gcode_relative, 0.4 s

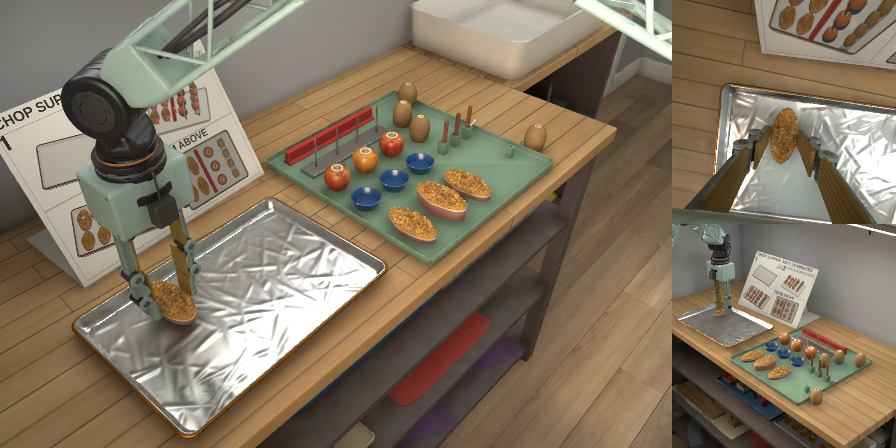R 850 546 50, 0 0 -100, 6 -100 0, 54. Camera 211 810 728, 54 -53 -65, -71 -71 -1

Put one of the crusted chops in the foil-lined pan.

G91 G1 X0.1 Y0.2 Z-10.1 A0.0 B0.0 C0.0 S50.5
